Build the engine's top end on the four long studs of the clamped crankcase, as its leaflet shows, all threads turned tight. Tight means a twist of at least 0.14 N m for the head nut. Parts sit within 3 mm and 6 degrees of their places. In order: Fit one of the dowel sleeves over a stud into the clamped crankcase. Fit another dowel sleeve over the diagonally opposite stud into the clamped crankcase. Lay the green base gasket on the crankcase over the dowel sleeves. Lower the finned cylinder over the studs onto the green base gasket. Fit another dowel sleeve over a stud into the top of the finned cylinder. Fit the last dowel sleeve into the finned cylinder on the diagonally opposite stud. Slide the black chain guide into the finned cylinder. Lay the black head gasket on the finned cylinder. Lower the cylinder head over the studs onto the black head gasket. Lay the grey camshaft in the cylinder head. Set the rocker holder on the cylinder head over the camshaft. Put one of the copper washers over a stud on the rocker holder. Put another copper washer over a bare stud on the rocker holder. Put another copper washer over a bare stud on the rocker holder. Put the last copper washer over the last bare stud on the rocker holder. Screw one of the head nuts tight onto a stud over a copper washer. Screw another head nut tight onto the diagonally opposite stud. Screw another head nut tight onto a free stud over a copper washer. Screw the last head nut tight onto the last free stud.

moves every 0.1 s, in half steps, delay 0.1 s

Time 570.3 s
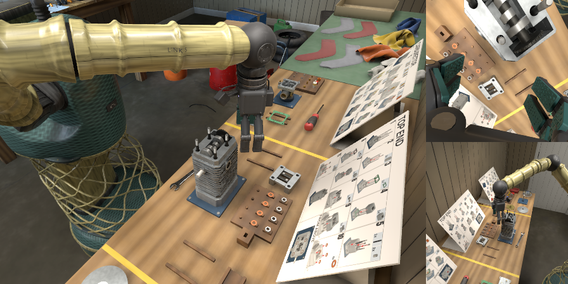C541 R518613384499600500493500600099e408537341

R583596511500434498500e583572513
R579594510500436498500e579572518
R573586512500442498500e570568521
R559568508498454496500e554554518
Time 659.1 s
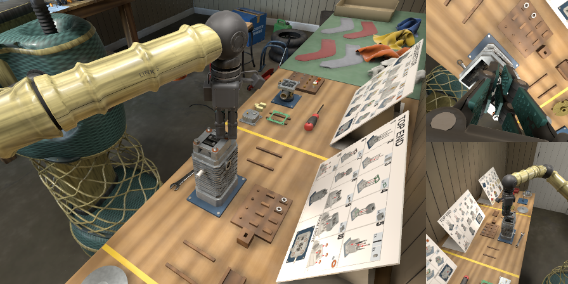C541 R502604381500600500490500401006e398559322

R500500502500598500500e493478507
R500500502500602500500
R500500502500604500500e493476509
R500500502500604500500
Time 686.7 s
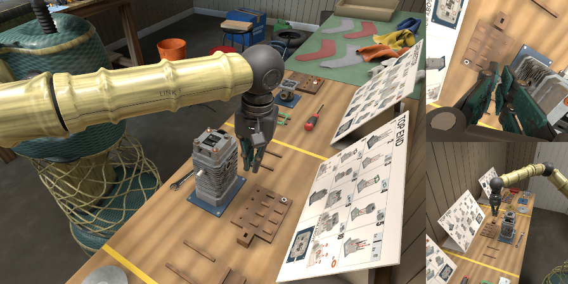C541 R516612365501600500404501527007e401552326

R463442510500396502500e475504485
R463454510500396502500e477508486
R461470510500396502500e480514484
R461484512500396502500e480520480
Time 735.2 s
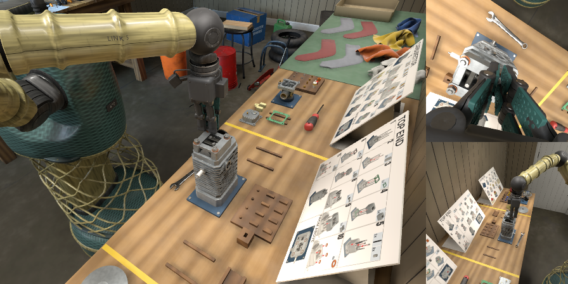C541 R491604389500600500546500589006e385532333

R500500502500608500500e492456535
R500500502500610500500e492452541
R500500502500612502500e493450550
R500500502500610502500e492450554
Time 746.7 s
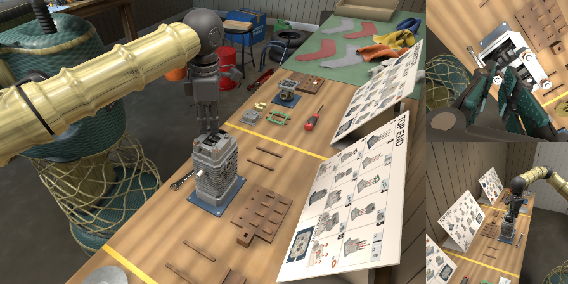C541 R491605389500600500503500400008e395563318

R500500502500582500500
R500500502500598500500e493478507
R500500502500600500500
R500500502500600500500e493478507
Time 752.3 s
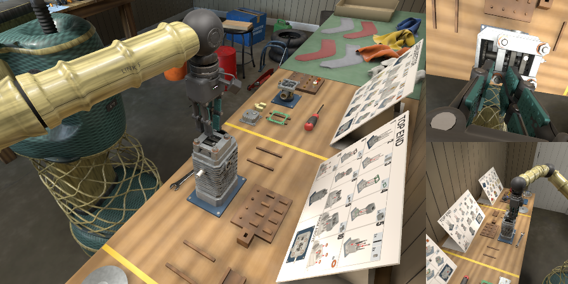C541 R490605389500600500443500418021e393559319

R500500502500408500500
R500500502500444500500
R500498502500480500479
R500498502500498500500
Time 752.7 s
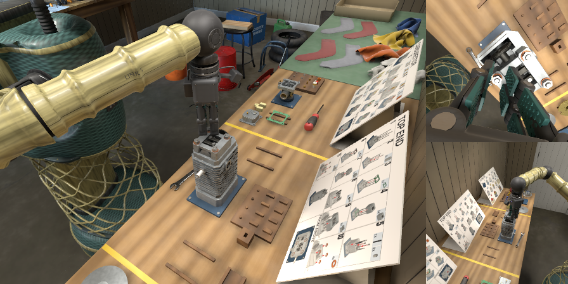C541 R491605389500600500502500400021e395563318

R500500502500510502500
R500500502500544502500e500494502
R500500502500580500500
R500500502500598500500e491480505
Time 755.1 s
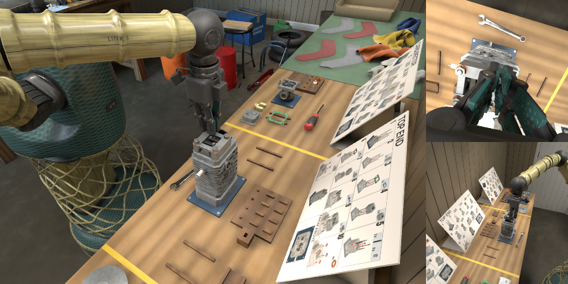C541 R491605389500600500564500577006e385530334

R500500502500566500500
R500500502500568500500e496472524
R500500502500556500500
R500500502500538500500
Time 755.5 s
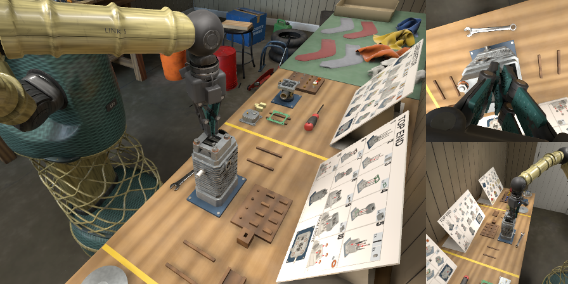C541 R491605389500600500593500537006e384524339

R500500502500528500500
R500500500500490500500
hold
hold
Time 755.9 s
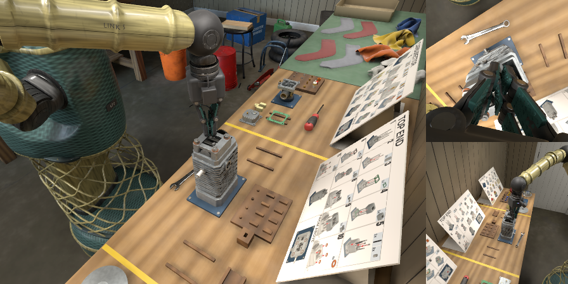C541 R491605389500600500597500523006e383521341

hold
hold
R500500502500498500515
hold
hold
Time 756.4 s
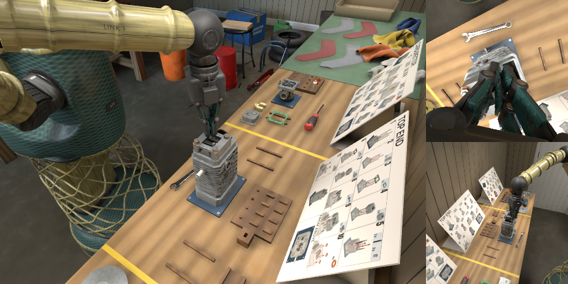C541 R491605389500600500596500527008e383522340

hold
R500498500
hold
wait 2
R500486502e498502498
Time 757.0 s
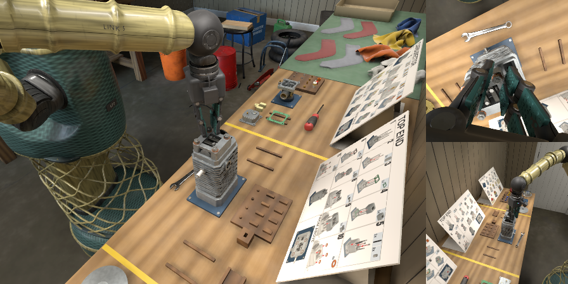C541 R491605389500600500596500527021e383522340

R500470502500500500509e494498501
R491450505e485488507
R482436514500500500531e477480510
R467432525e469476511
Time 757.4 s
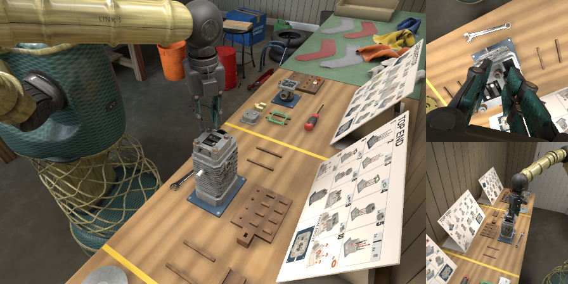C541 R490599389500600501596500527030e381521341

R457434532500500500529e463476512
R454438534e463478512
R457446530500500502516e467482511
R467458525e475486507
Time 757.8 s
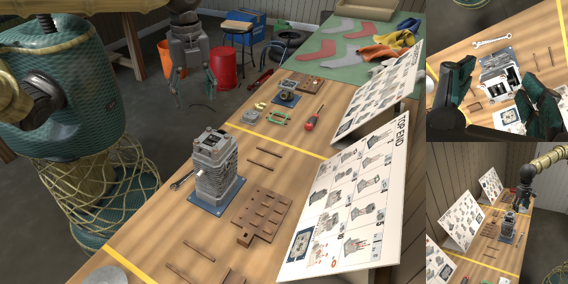C541 R481584395501600500596499527071e373516343

R478472516e485490507
R491488509e494496503
hold
R500500500
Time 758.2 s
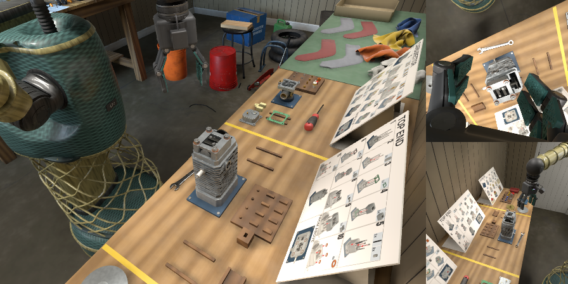C541 R476578399500600500596500527080e369514344

hold
hold
hold
hold
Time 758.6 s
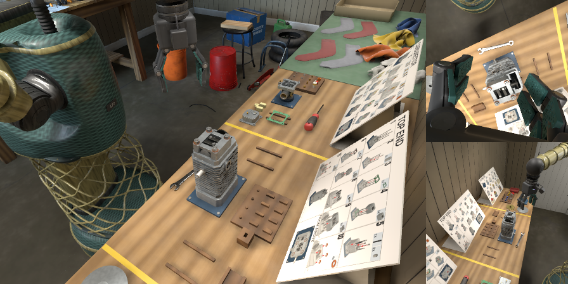C541 R476578399500600500596500527080e369514344

hold
hold
hold
hold
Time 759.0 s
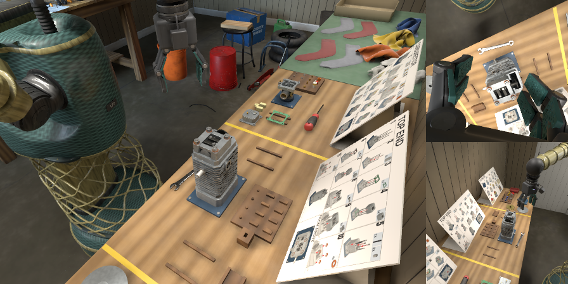C541 R476578399500600500596500527080e369514344

hold
hold
hold
hold
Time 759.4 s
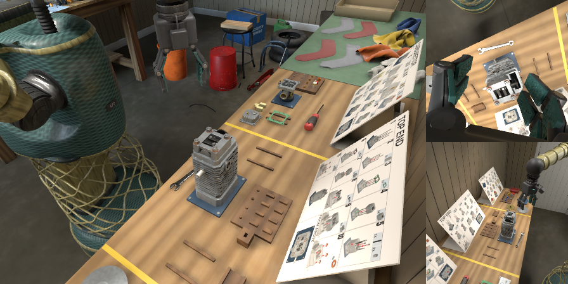C541 R476578399500600500596500527080e369514344

done
